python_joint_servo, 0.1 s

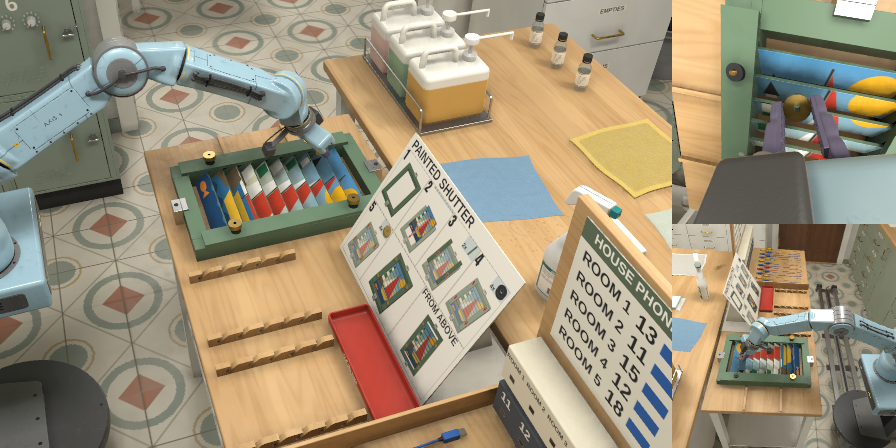R joints -7 57 -18 60 23 50 -55, 809 18 927, 43 16 -89, 34 -94 0, 27. Torso joints 495. Base. Camera 329 -1312 1968, 28 69 -67, 93 -36 2
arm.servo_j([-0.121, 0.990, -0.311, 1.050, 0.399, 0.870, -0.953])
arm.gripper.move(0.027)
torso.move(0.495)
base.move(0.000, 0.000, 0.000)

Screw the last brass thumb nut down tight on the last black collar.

arm.servo_j([-0.174, 1.035, -0.319, 0.951, 0.362, 0.920, -0.908])
arm.gripper.move(0.000)
